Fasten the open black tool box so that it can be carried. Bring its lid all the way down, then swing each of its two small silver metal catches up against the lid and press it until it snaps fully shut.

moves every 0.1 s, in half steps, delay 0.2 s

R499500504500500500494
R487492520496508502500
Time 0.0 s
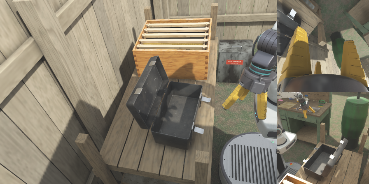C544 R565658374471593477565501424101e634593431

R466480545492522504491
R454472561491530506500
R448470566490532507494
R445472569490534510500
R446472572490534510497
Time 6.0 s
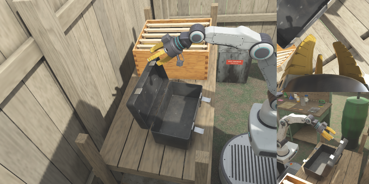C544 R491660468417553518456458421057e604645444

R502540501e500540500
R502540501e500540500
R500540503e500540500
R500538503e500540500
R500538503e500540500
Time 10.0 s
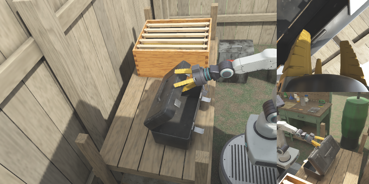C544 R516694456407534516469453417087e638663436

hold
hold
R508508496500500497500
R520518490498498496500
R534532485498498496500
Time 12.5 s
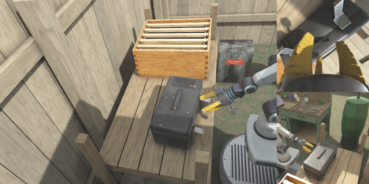C544 R551732442420559506464460416066e657664434

R505546486499496482460
R504544485498494483460
R502544484499494484464
R500540480500492487500
R497536475498492489500
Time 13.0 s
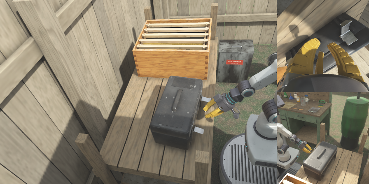C544 R553744438431572502461465415023e652663435

R496534472500490490500
R495530471500490493500
R493528470499490494500
R493530470499490494500
R493530470500490493500
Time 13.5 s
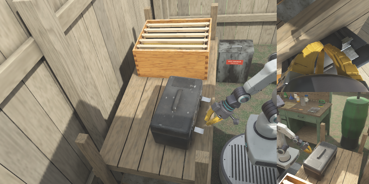C544 R553753432437578497465469412001e642663436

R493526470500490493500
R497516480
hold
hold
hold
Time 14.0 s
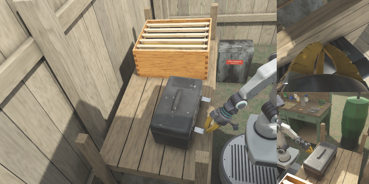C544 R551760424442581493471471409001e633663435

R481504476499494504500
R464508455498488506500
R471502465499490504500
R486490485
R495472496
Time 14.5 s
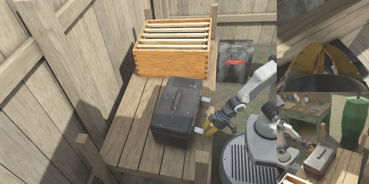C544 R547761418440579489477470408001e629664434

R494458501
R496454502
R496454502
R492458504
R488464506500502500500
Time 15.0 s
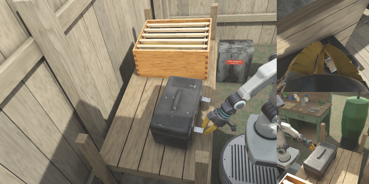C544 R545752417440579489478469407001e633663435

R484462508500504500500
R480460510
R477466510500504500500
R474476511
R477490510499504502500
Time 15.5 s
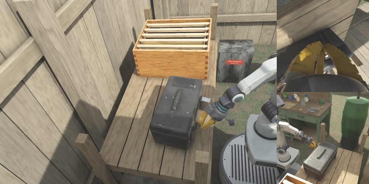C544 R542742419440579490476469408001e637663435

R483504510
R488506506
hold
hold
hold
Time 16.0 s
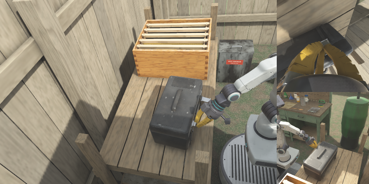C544 R537739420439579491474469409001e634663435

hold
hold
R516494495500496500500
R535488494500496497500
R548500519500504490500
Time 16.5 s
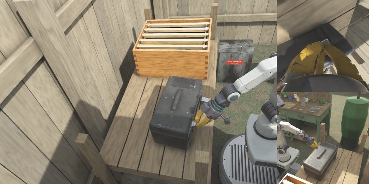C544 R537739420439579491474469409001e634663435

R553518550500512483500
R549532567501518486500
R543540575502522491500
R540544580499524494500
R537544581501526496500
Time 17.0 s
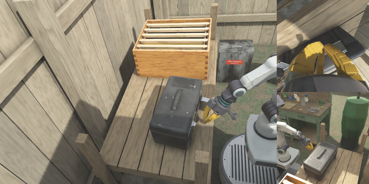C544 R550743430446584497463473411001e642663436

R538542582501526496500
R538542582501528496500
R537542583500530497500
R536540585500530497500
R532530584501528498500
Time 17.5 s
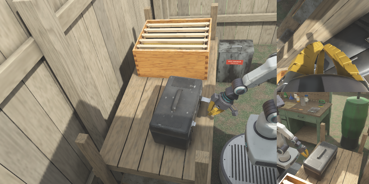C544 R561755450450586509441474423001e644663435

R524518581501526498500
R509504557501518498500
R497492533
R494472518
R494458511500502500500
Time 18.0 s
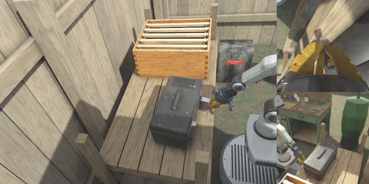C544 R566760467454587519426475438001e640663436

R494456508
R492458507
R491460506
R488462506
R481464508
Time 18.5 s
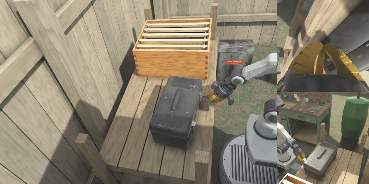C544 R565749469454587520425475438001e645663434

R476464512
R473470512
R473478512
R477492510
R481500508
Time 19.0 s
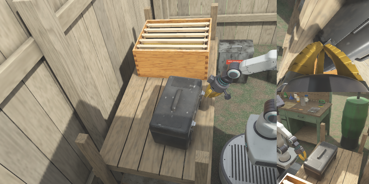C544 R559739471455587520425475438001e644663434

R488502506
hold
hold
hold
R516482495500500500522
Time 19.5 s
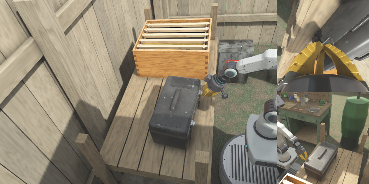C544 R556739472455587520425475438001e641663436

R534460488500500500540
R534442488500500500540
R522434491500500500540
R514430495500500500540
R510428497500500500540
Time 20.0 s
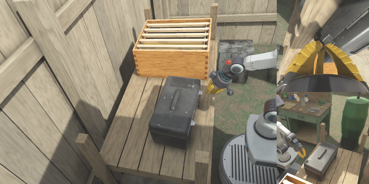C544 R562729470454587520426475438011e649663432

R510428497500500500540
R510428497498500499540
R510428497498500499540
R508432499500500500540
R504458501500500500540
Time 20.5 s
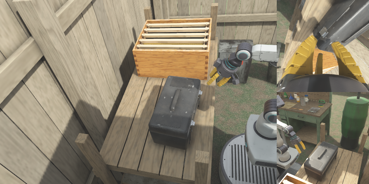C544 R565711469454587520426475438049e654664430

R500488503500500500534
hold
hold
hold
hold
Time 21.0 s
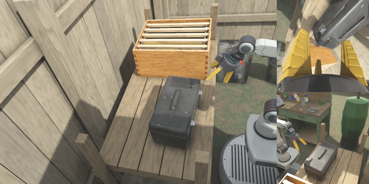C544 R567702468454587520425475438096e654664430

hold
R496502502
hold
hold
hold
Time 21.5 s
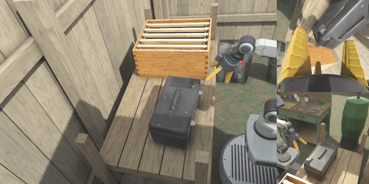C544 R566702468454586520426475438101e654664430

hold
hold
hold
hold
hold
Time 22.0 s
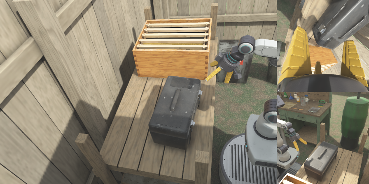C544 R566702468454586520426475438101e654664430

hold
hold
hold
hold
hold
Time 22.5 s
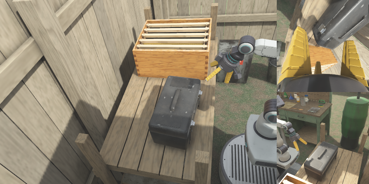C544 R566702468454586520426475438101e654664430

hold
hold
hold
hold
hold
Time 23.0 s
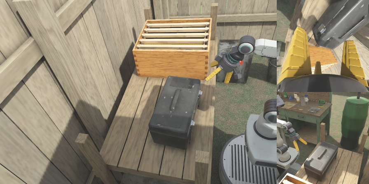C544 R566702468454586520426475438101e654664430

done
